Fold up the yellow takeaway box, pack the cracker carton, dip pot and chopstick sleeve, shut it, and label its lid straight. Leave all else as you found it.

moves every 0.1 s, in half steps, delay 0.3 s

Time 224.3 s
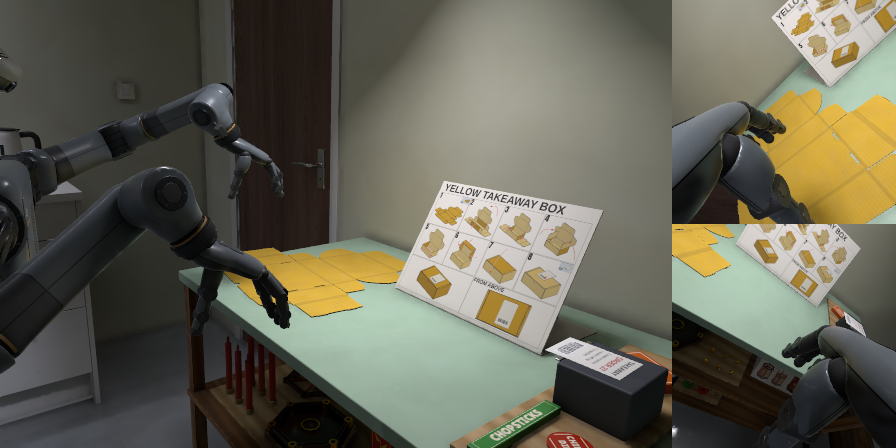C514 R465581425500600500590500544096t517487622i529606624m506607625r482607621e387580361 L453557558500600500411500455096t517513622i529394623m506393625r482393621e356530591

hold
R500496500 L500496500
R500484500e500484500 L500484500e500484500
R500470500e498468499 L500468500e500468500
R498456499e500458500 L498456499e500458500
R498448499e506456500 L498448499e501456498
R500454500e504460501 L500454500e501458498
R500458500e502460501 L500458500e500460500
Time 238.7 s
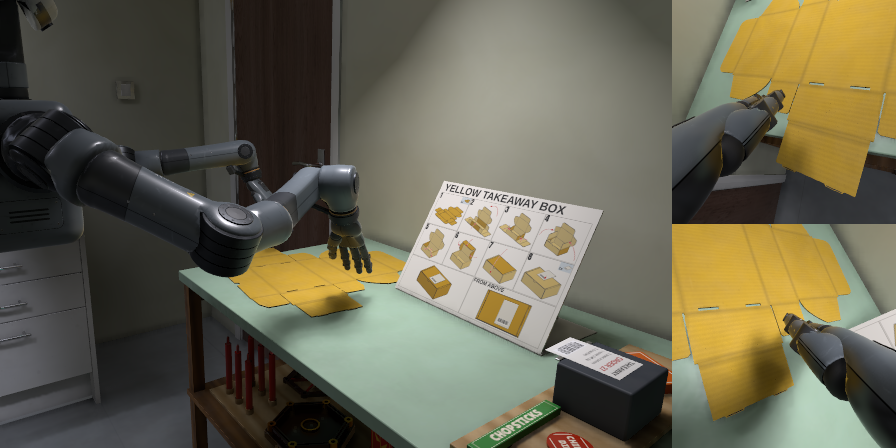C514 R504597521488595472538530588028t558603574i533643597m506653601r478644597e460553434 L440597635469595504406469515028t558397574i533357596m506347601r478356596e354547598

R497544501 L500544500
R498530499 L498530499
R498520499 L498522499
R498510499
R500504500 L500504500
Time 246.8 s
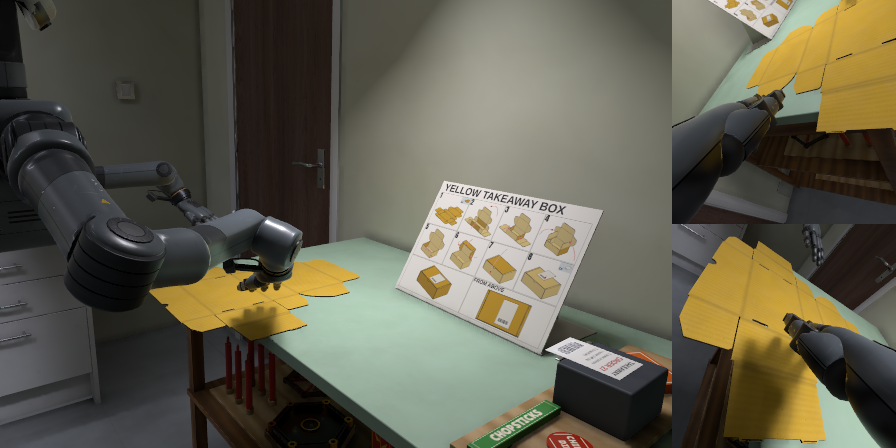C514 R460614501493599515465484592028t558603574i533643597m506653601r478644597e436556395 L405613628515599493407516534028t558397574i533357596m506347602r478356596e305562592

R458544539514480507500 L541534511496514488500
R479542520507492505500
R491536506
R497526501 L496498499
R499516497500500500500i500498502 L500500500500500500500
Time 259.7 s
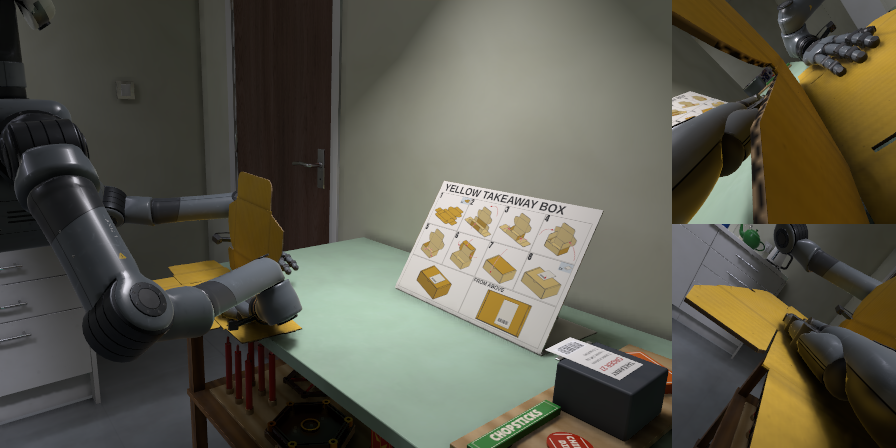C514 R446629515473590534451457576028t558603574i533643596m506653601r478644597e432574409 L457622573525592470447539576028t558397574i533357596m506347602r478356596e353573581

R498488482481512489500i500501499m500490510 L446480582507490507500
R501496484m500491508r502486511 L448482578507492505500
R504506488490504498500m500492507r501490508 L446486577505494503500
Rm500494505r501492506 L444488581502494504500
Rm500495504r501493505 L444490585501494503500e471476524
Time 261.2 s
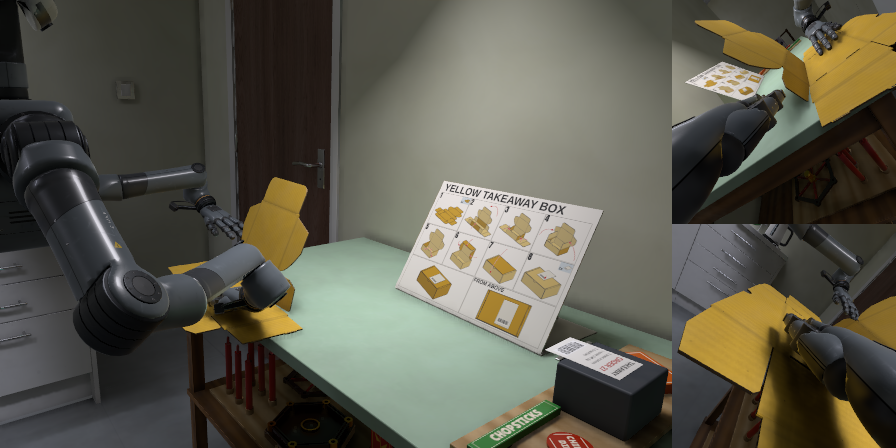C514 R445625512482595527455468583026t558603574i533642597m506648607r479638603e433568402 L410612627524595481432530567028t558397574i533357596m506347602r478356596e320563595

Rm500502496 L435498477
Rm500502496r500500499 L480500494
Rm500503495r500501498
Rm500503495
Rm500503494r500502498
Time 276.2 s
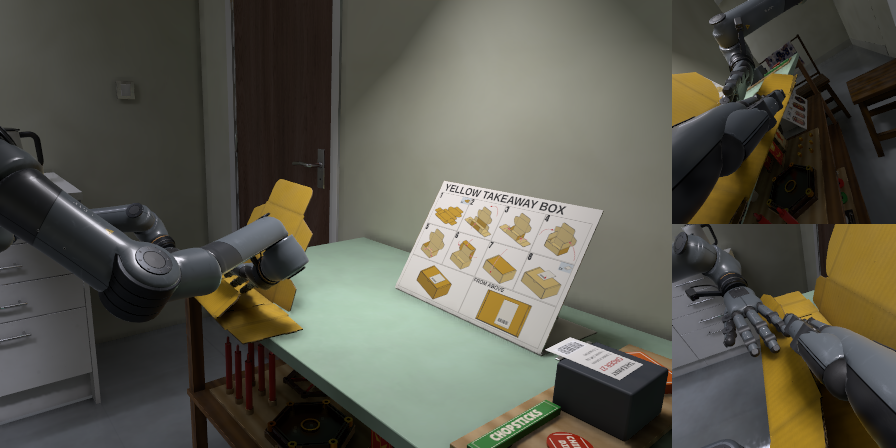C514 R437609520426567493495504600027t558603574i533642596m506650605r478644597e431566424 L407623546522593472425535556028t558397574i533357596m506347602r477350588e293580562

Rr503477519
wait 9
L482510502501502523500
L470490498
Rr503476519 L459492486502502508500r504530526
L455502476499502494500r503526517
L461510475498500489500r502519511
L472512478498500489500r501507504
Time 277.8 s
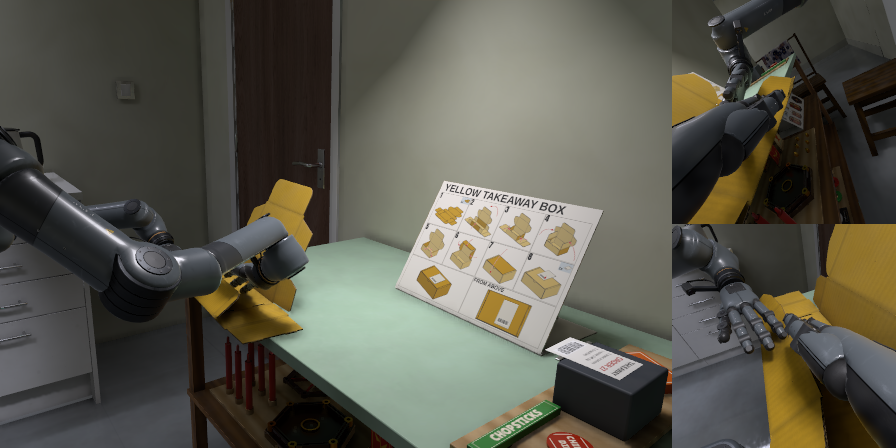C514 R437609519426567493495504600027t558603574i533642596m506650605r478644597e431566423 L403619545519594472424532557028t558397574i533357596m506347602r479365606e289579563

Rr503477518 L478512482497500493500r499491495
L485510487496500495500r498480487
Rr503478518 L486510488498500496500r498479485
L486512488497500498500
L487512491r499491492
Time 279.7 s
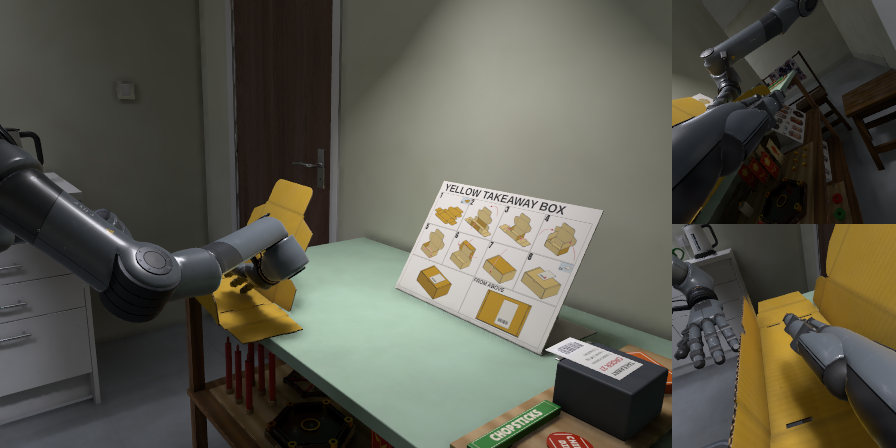C514 R437609520426567494495504600027t558603574i533642596m506650605r478644598e431566423 L391623536531590469430544556028t558397574i533357596m506347602r478356597e275579554

R503526475498484474500 L469476544507504505500
R511532471515478457500 L454466566509506504500
R519544469533472452500r502482514e491502464 L450464572509506504500
R523556474541472455500r502488509 L450468572508504506500
R526564479540474460500 L454474577507502505500
R521566483529480472500r501491506 L457480580505500503500
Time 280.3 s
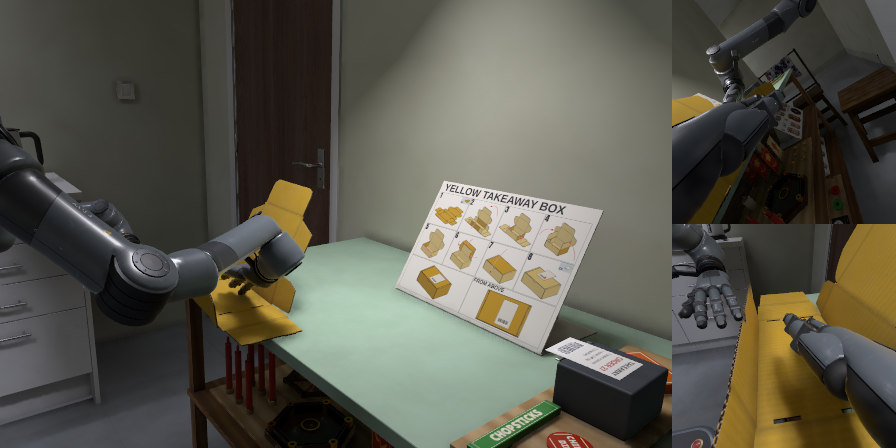C514 R440613516445584497483492598027t558603574i533642596m506650605r479636606e430567416 L384618547528592472431540560028t558397574i533357596m506347602r478356597e269572559

R514560487512490486500r501491506 L457484582
R507554490498498496500 L459488584501498503500
R503550492r502487511 L461490588502496501500
R502546494 L463494589502494501500
R502540494m500500499r502484516 L462498590499490502500
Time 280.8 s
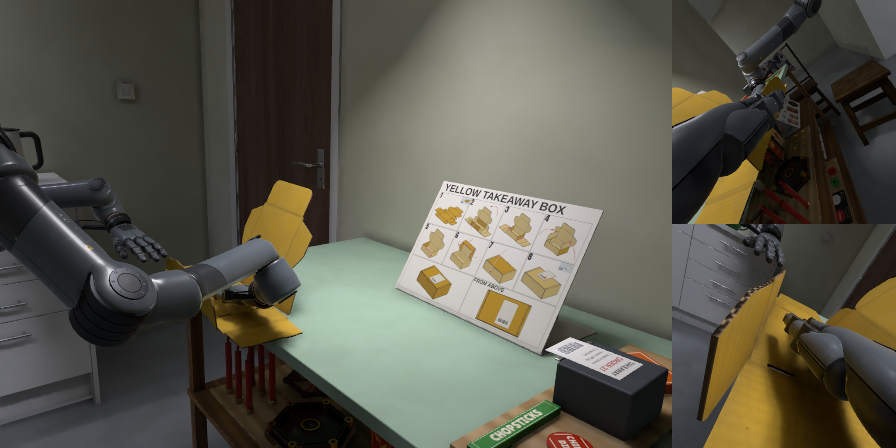C514 R445625514469593521461467586028t558603574i533642596m506652603r478644596e425572414 L370611570526594477430535562028t558397574i533357596m506347602r478356597e264565561

Rr502482518 L471500570499492502500
L488502535
Rm500499501 L500502510501498503500
Rm500498501r503481520
Rm500497503r503480520
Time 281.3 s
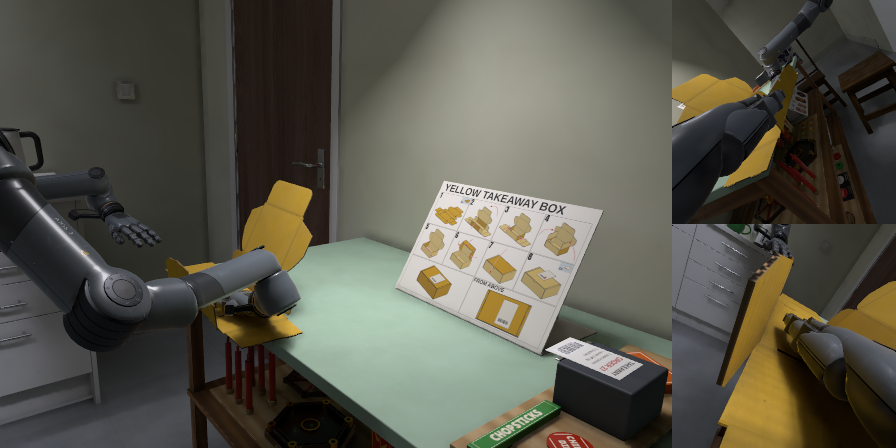C514 R445628514469592524461465585030t558603574i533642596m506656598r478648592e424573414 L361609588528594478427535558028t558397574i533357596m506347602r478356597e263563562

Rm500497502r503480520 Lt503502501i500502502
Rm500496503r503480520 Lt519519511i499509510m500506506r500502502
Rm500497501r503479520 Lt521547529i497522519m500520515r501510510
Rm500498500r503478521 Lt499575543i497530522m500531517r502521517
Rm500499499 L505502503t456589538i498522514m500530513r503530519
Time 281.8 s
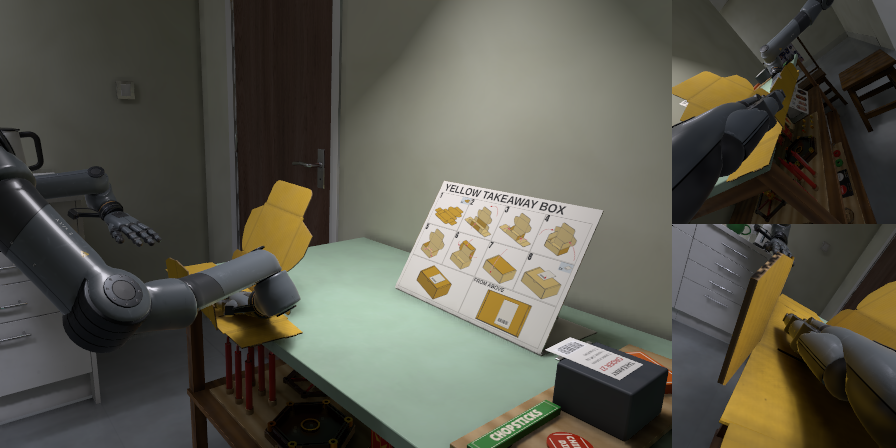C514 R446628514469592524461464585029t558603574i533643596m506655598r478648592e424573414 L360609588527594479426534558029t560398575i533359598m506348602r478356597e263562562

Rm500497502r503477522 Lt442571519m500521508r502520512
Rm500497503r503476522 Lt459541503i499508503m500515504r501514506
Rm500497504r503475523 Lt483519497i499505503r501508503
Rm500497504r503474523 Lt491507498
Rm500497504r503473524
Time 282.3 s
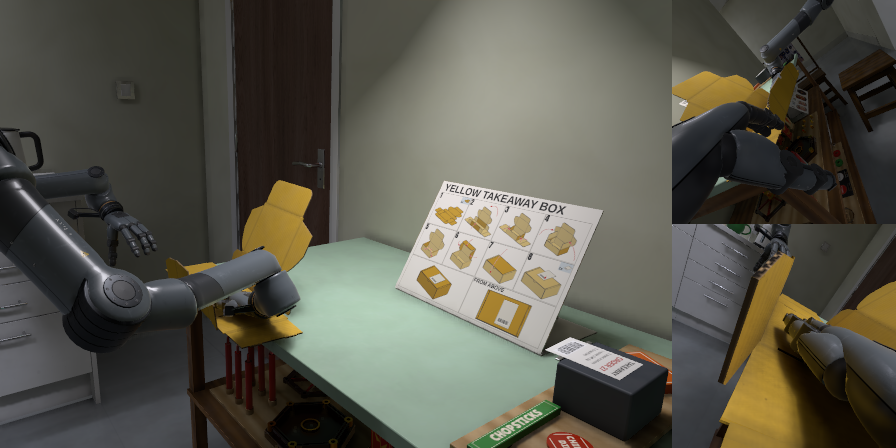C514 R446628514470592524461464585029t558603574i533643596m506655597r478648592e424573414 L360609588527594479426534558096t531502625i530389621m506386623r481386619e263562562

Rm500497505r503472524 L510498507491492506500t496496501i499510502m500505500r500505500
Rm500497505r504472524 L523484516474470521500t498490502i498516502m500510501r501510500
Rm500496505r504471524 L531474522458450532500t499489502i499514501m500513501r501512500e504478522
Rm500496504r504470524 L531474514451446532500t500489500i499511499m500512500r501512500e499476519
L525480503451450529500t500489500i499510500m500511500r501512500e496482509
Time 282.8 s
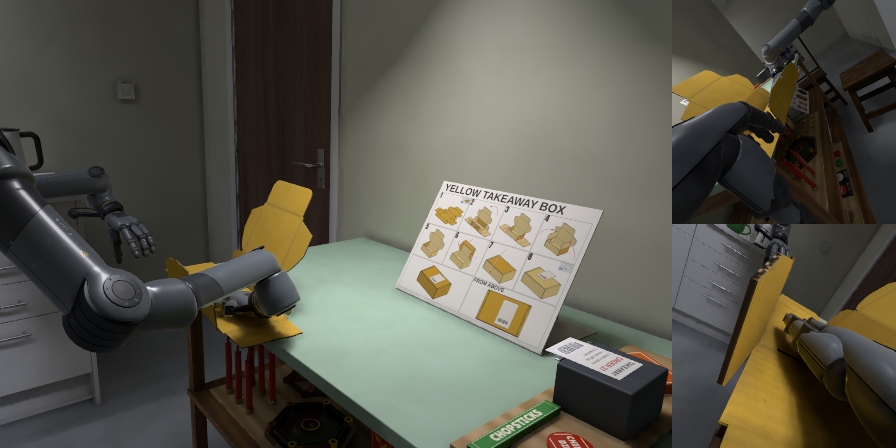C514 R446627514470592525461464585029t558603574i533643596m506654599r478647593e424573414 L362607589523593473419534547091t517509623i528403625m506398624r482398621e264562564

Rm500498503r504469524 L523484492451454525500t500490500i499511500m500511500r501512500
Rm500499502r504469524 L523488484454458521500t500488500i499512500m500512500r501512500
Rm500498503r504469524 L522492476454462517500t500489500i499512500m500512500r501512500
Rm500496504 L523496470455466513500t500491500i500505500m500512500r501512500
Rm500496505r504469524 L527500468455470508500t500491500i500505500m500506500r500505500
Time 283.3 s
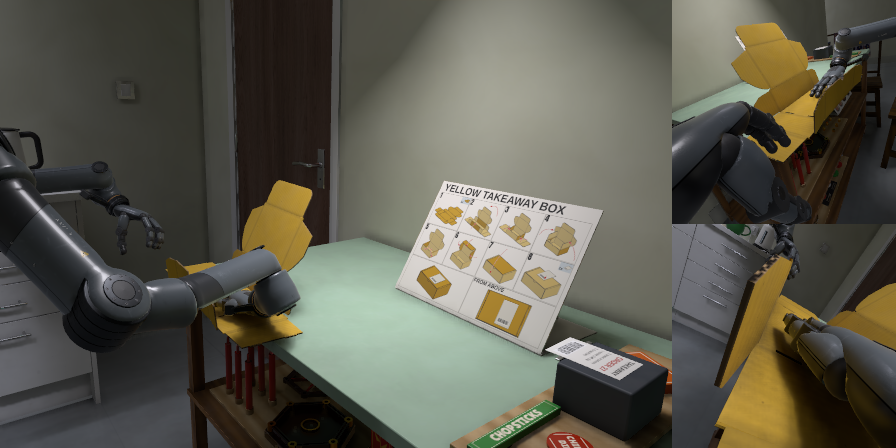C514 R446627514470592525460464584028t558603574i533643596m506653600r478646595e424573414 L367601588519582446402521498059t517493624i527420625m506415625r484416621e263557566

L530500467458474505500t500491500m500506500r500505500
Rm500496505 L531502466460478502500t500497499i500505499m500502499
L522510457459482496500i500501500m500502500r500501500
L503526439456484489500t500498500i500501500m500501500r500501500
L497536423461486485500t501490498i500504499m500503499e478540434
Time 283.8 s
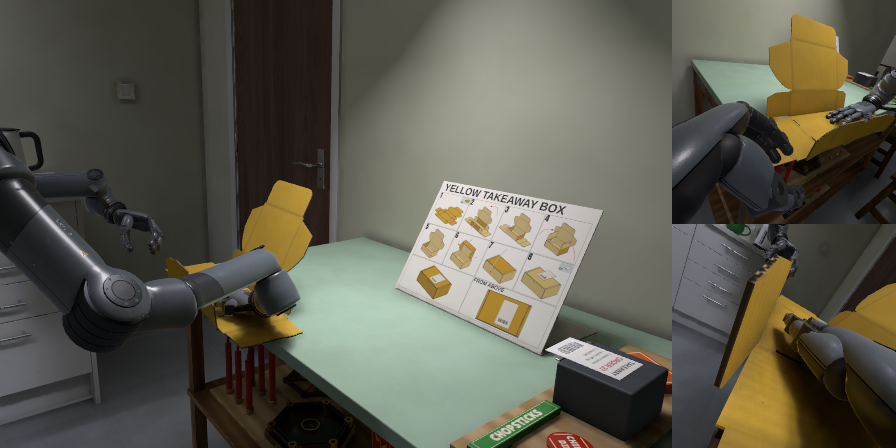C514 R446627514470592525461464584028t558603574i533643596m506653601r478646595e424573414 L374599578531558425407505465031t517478624i526430625m506429625r485429621e260559562

L515534411474490489500t500498500i500499500m500501500
L542528422487494494500i500498500
L562520453494498498500t499503501
L571510489
L577506522
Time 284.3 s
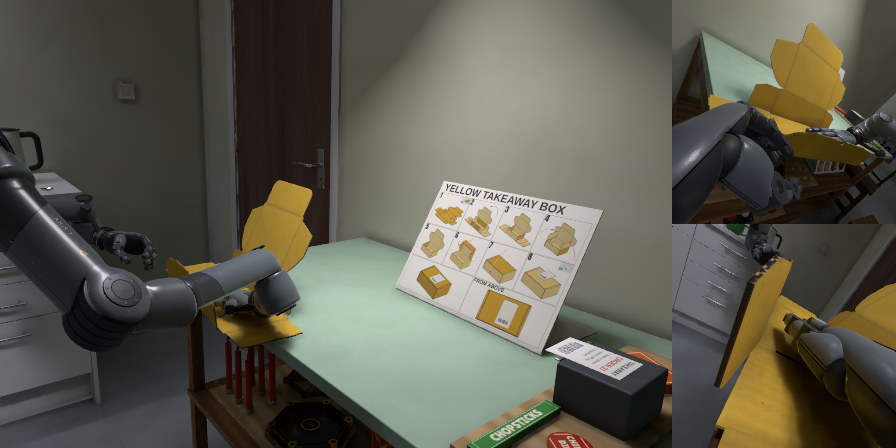C514 R446627514470592525461464584028t558603574i533643596m506653601r478645596e424573414 L377604558545528416412500453025t517473623i525433624m506432624r485431621e258569550

L579506537
L581504534m500499500
L576502514
L563502483e540506520
L550502459i500498501e524504514
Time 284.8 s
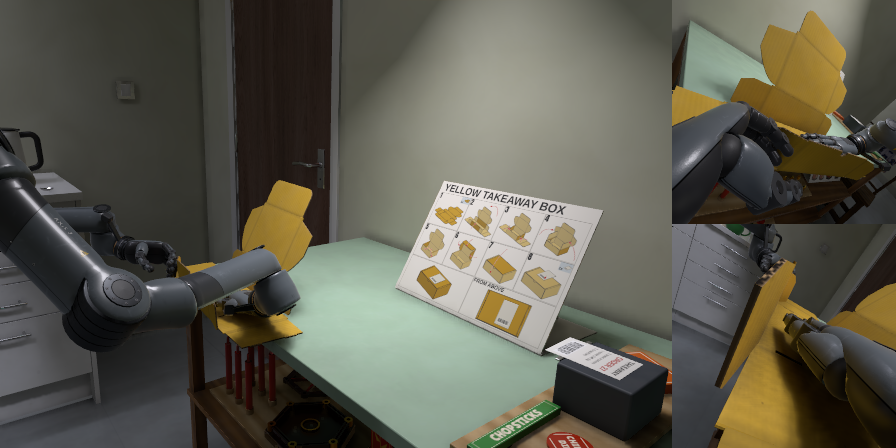C514 R446627514470592525461464584028t558603574i533643596m506653601r478645595e424573414 L396606558545527415412500453027t517475623i526431624m506432625r485431621e273575558

Rm500495504 L542502454e519504508
L540504457i500497501e520504506
L538504466e523504506
Rm500497504 L533504477e520504506
L520502489e512502504
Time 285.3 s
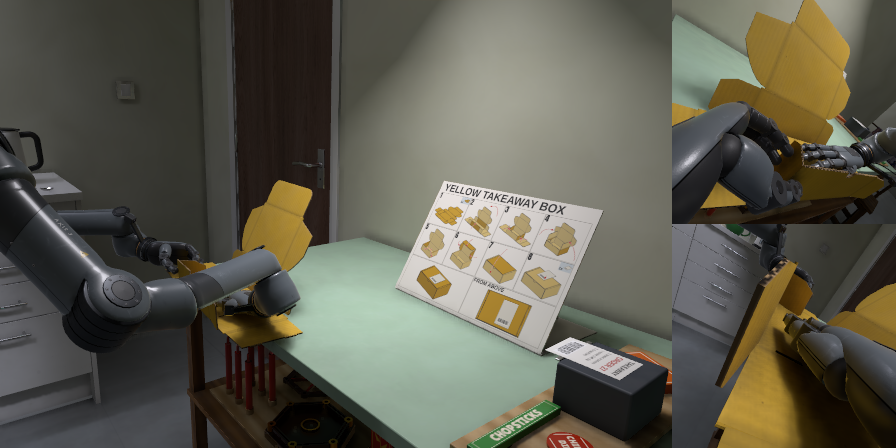C514 R446627514469592525461464584028t558603574i533643596m506653601r478645596e424573414 L409606551546527415412500453029t516476624i526431625m506431625r485431621e282577561

L510504500t501498500e502500501
Rm500495505 Lt501497500i500501500
hold
Li499505501m500506501r501505501
Rm500496505r504470523 Lm500511496r501511497
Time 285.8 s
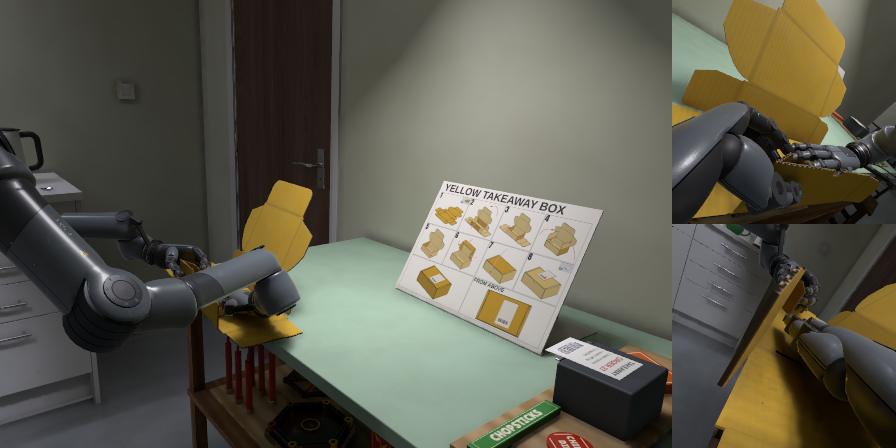C514 R446627514470592525461464584028t558603574i533643596m506653601r478645595e424573414 L414606547546527415412500452031t517477624i526430625m506431625r485431621e284578562

Rr504470523 Lm500511496r501511497
Rm500495506r504470523 Lm500510495r501510496
Rr504470523 Lm500510495r501510495
Rr504470523 Lm500510494r501510495
Rr504470523 Lm500509494r501508496
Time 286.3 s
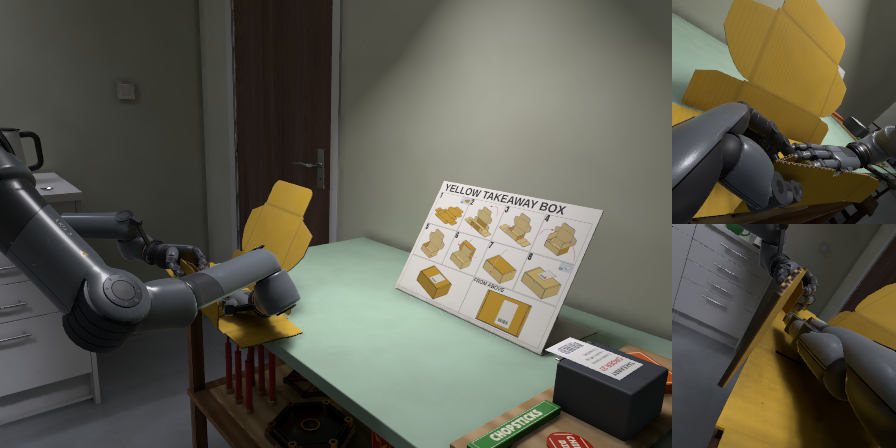C514 R446627514470592525461464584028t558603574i533643596m506653601r478645596e424573414 L414606547546527415412500452023t517477624i525434626m506441622r486442619e284577562

Rr504470523
Rr504470523
Rr504470523
Rr504470523
Rr504470523
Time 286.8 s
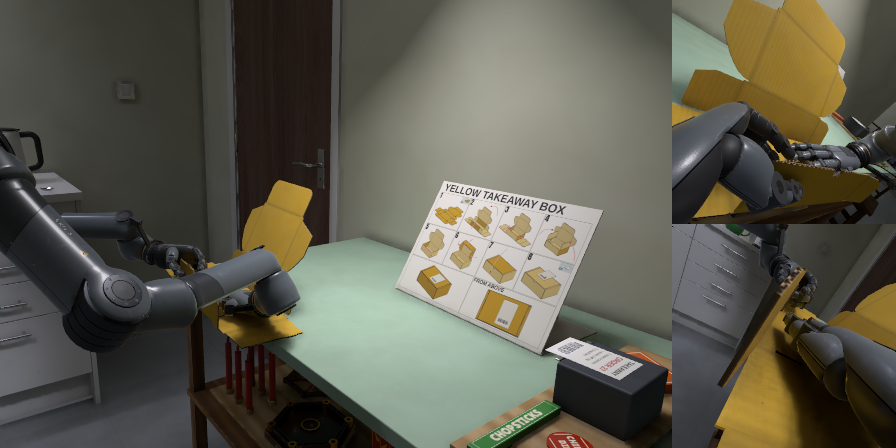C514 R446627514469592525461464584028t558603574i533643596m506653601r478645596e424573414 L414606547546527415412500452017t517477624i525435626m506452615r487454613e284577562

Rr504470523
Rr504470523
Rr504470523
Rr504470523 L508506503
Rr504470523
Rr504470523 L507506505
Rr504470523
Rm500495505r504470523
Rr504470523 Lm500502501r500501500
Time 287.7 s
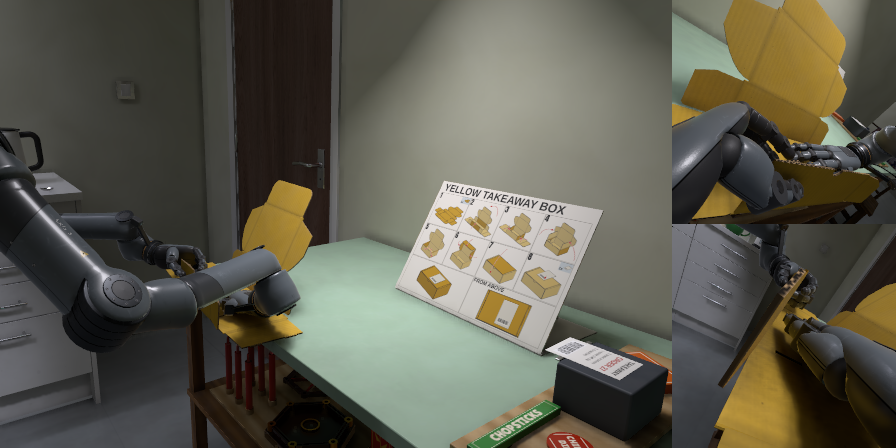C514 R446627514469592525461464584028t558603574i533643596m506653601r478645596e424573414 L414606547546527415412500453016t517477624i525435626m506453614r487454613e285578562

Rr504470523 L505504503t500499500m500501501
Rr504470523 L502502504t500501500m500499500r500499500
Rr504470523 L501502506i500499500m500498499r500498500
Rr504470523 L500502507t500502500i500498500m500498499r500497500
Rr504470523 L498504510499490502500t500502500i500497500m500498500r500497501
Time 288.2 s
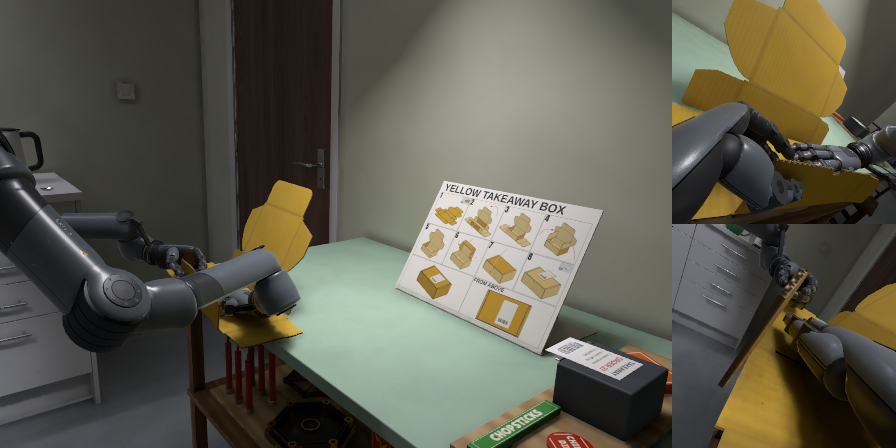C514 R446627514469592525461464584028t558603574i533643596m506653601r478645596e424573414 L414606547546527415412500452016t517477624i525435626m506454616r487455613e284578562

Rr504470523 L494504515499480502500t500503500i500495500m500496501r500496501
Rr504470523 L491504516500472500500t500503499m500496500
Rr504470523 L491502516500472500500e466492489
Rr504470523 L491500513498470499500r500499500e465534432
Rr504470523 L488500514498462499500e470576357
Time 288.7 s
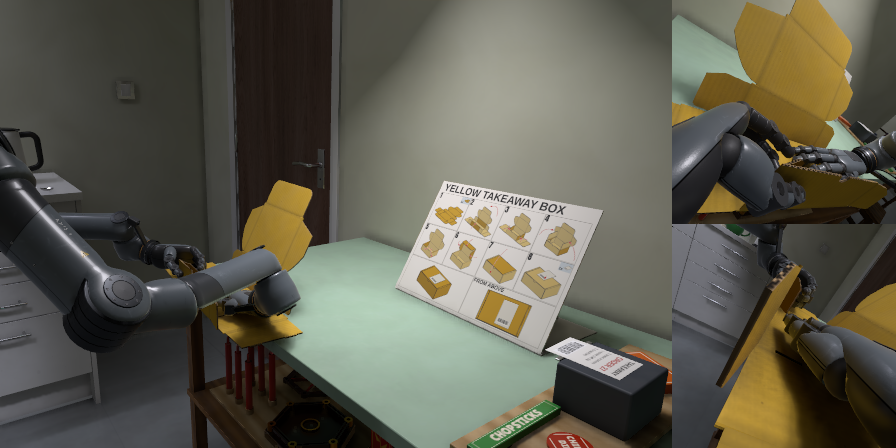C514 R446627514469592525461464584028t558603574i533643596m506653601r478645596e424573414 L413606549554528420417500444026t517482624i526430626m506448616r487450613e279575562

Rm500496505r504470523 L485500521498454499500e482580315
Rr504470523 L484504523500456500500e500556325
Rr504470523 L487506515499470502500m500501500e507528381
Rr504470523 L492508509499484502500
Rr504470523 L495506504t500499500
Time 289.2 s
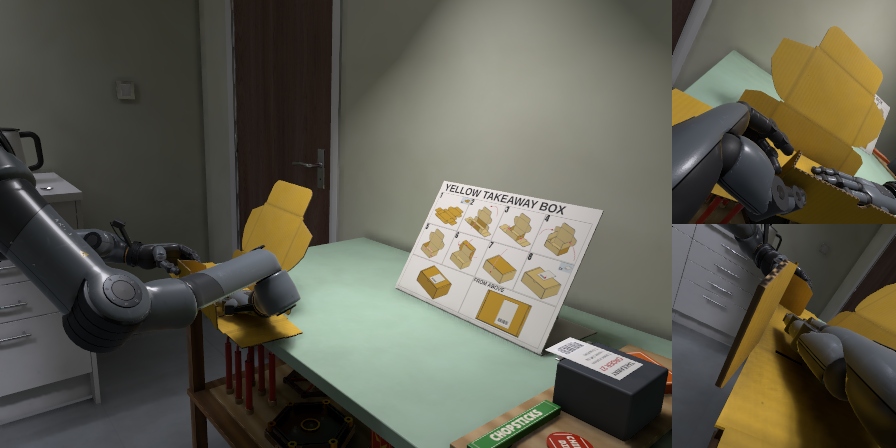C514 R446627514469592525461464584028t558603574i533643596m506653601r478645596e424573414 L409605554577527443440500420030t517484623i526429626m506446615r487449614e273588529

Rr504470523 L494504501
Rr504470523 L493504500t500496500i500499499m500494504r499491504
Rr504470523 L487504508498502499500t500494500i500500499m500489506r499487506
Rr504470523 L478506531498512499500t500494500i500501499m500489506r499487505
Rr504470523 L476504552499520502500i500502500m500491505r499491503
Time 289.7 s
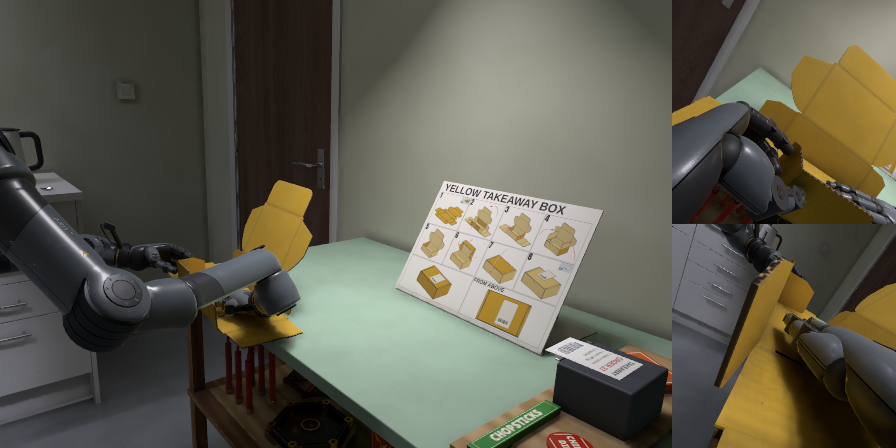C514 R446627514469592525461464584028t558603574i533643596m506653601r478645596e424573414 L405605555583528451449500414029t517483623i526429626m506446616r487446615e272589521

Rr504470523 L489504558499522502500t499497500i500502500m500494503
Rm500496504r504470523 L502504553499522502500r500497501
Rr504470523 L509506550501522503500
Rr504470523 L508506559502520504500e567350653
Rm500496505r504470523 L518498576509518511500e575380606
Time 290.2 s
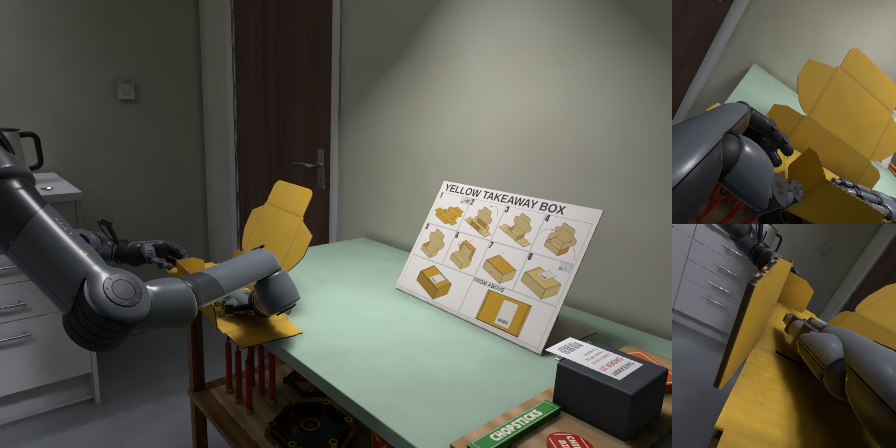C514 R446627514470592525461464584028t558603574i533643596m506653602r478645596e424573414 L400605563575526440438500422028t517476623i526431625m506432624r486432620e266570558

Rr504470523 L547488583520518521500e582414571
Rr504470523 L577486582525512524500e585450549
Rr504470523 L596490576521504522500e587472533
Rr504470523 L606498571517496517500e599492525
Rr504470523 L615502570515492513500
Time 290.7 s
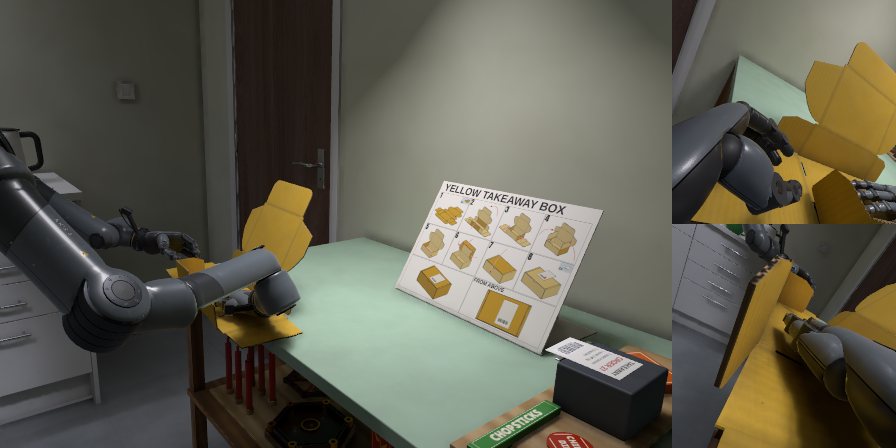C514 R446627514470592525461464584028t558603574i533643596m506653601r478645596e424573414 L409604583560542432425500434028t516475623i526431625m506432624r485431621e286542586

Rr504470523 L607506560510492510500
Rm500495504r504470523 L586508545507492507500
Rr504470523 L565512504
Rm500496503r504470523 L554518454
Rm500495505r504470523 L519518433495502497500
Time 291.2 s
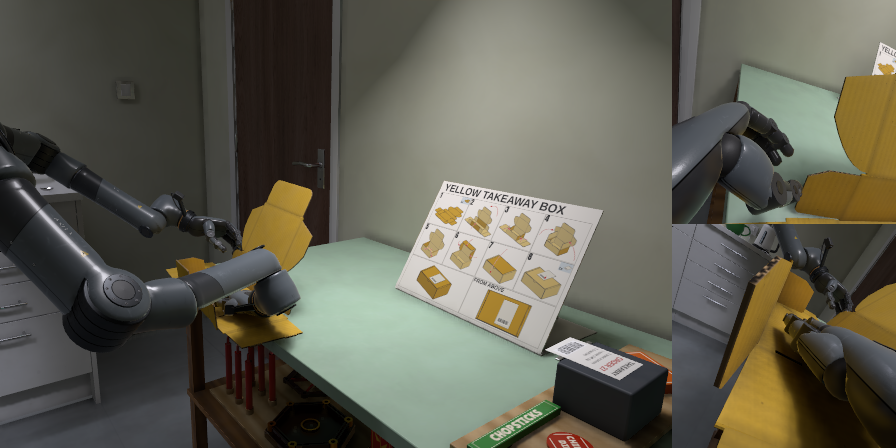C514 R446627514469592525460463584028t558603574i533643596m506653601r478645596e424573414 L434603600557556440428500431028t516475623i526431625m506432624r485431621e312539590

Rm500497504r504470523 L473512440490506490500
Rr504470523 L457512443480514484500
Rr504470523 L473510440471522475500
Rm500496505r504470523 L501510440470524477500t500502501
Rr504470523 L525510439475522483500
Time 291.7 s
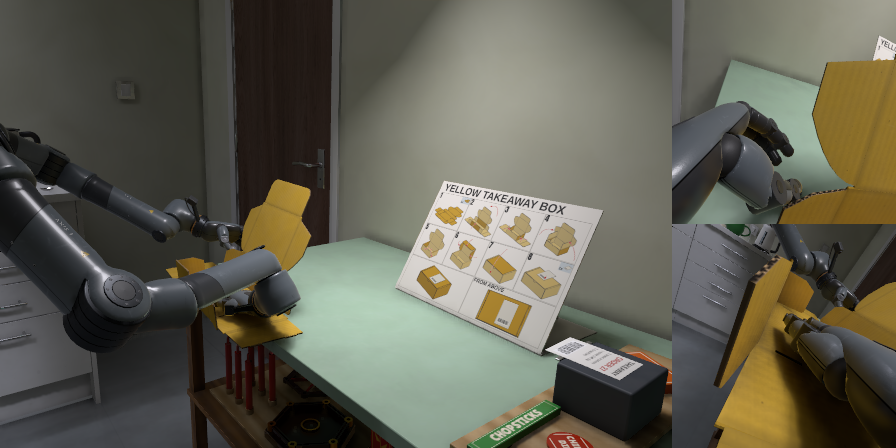C514 R446627514470592525460464584028t558603574i533643596m506653601r478645596e424573414 L436606587558551437426500433026t517474623i526431625m506432624r485431621e309548587

Rr504470523 L535506442484514491500t501504501
Rr504470523 L532506440492506497500
Rr504470523 L520504446t502503500
Rr504470523 L511504452
Rr504470523 L507504466
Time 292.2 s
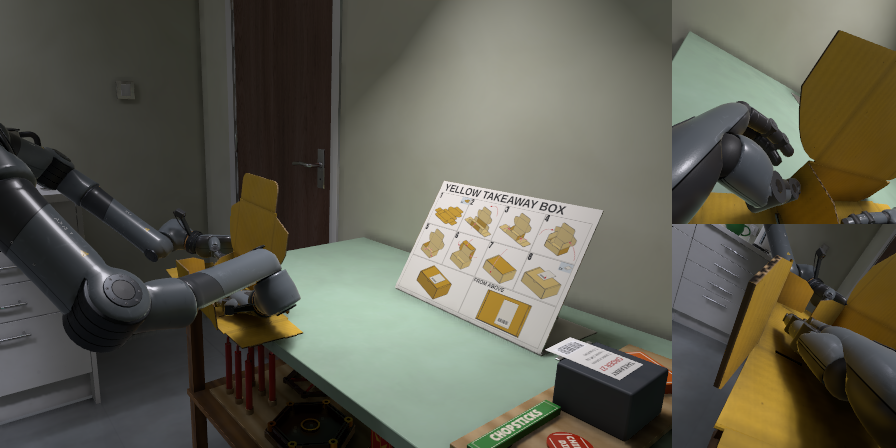C514 R446627514470592526461463584028t558603574i533643596m506653601r478645596e424573414 L437606571552528419416500446028t516476624i526431625m506432624r485431621e317551586

Rr504470523 L505504486t500499500
Rr504470523 Li500502499
Rr504470523 Lt500498500m500500501
Rr504470523
Rr504470523 Lt500498500
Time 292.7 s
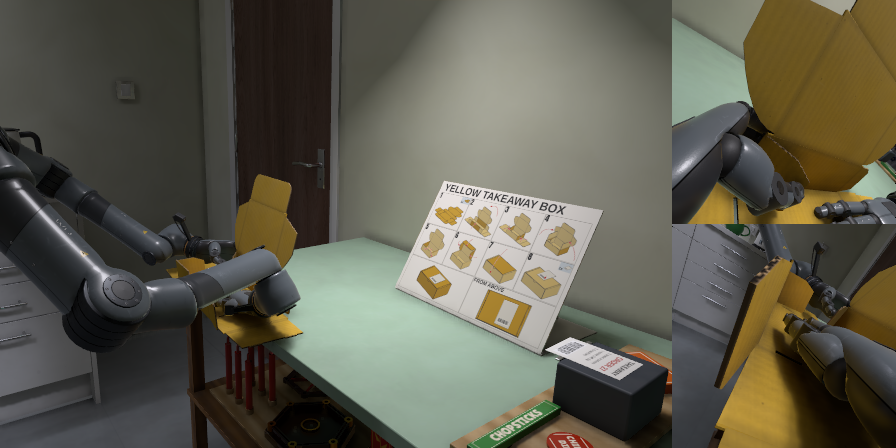C514 R446627514469592525461464584028t558603574i533643596m506653601r478645596e424573414 L439606562552528419416500446031t517478624i526430625m506431624r485431621e315554584

Rr504470523 Lt502488501
Rm500495504r504470523 Lt502487500
Rr504470523 Lt502490500i500502500
Rr504470523 Lt500497499i500503499
Rr504470523 Lt500501500i500504499
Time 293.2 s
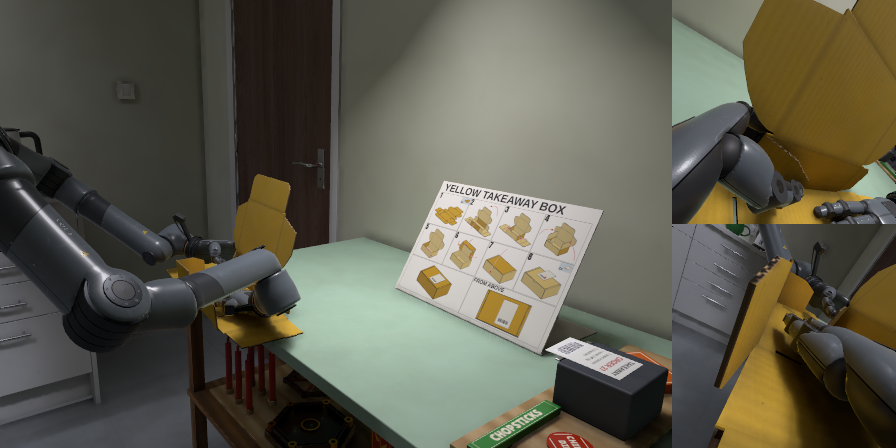C514 R446627514470592525461464584028t558603574i533643596m506653601r478645596e424573414 L439606561552528419416500446025t518472625i526430625m506431625r485431621e315554584

Rm500497504r504470523 Li500503499
Rr504470523
Rr504470523
Rm500495506r504470523
Rr504470523
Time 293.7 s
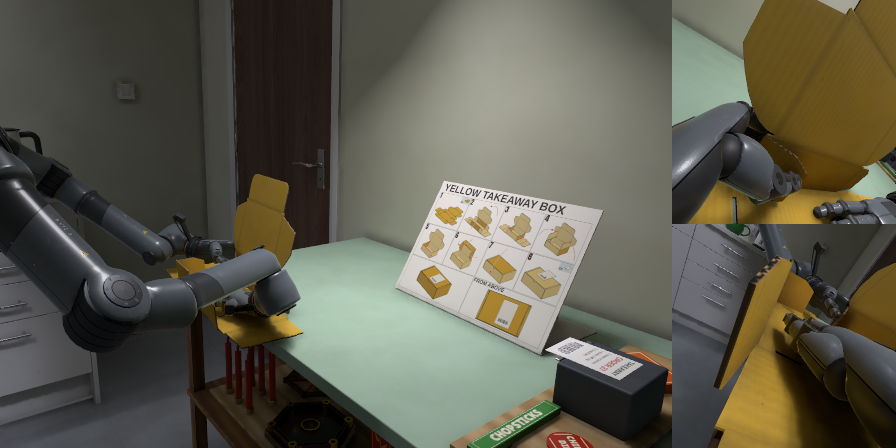C514 R446627514470592525461464584028t558603574i533643596m506653601r478645596e424573414 L439606561552528419416500446020t518468625i525432624m506431625r485431621e315554584

Rm500495505r504470523
Rr504470523
Rr504470523
Rr504470523
Rm500495506r504470523
Rr504470523 L503506502
Rr504470523
Rr504470523
Rr504470523
Rr504470523
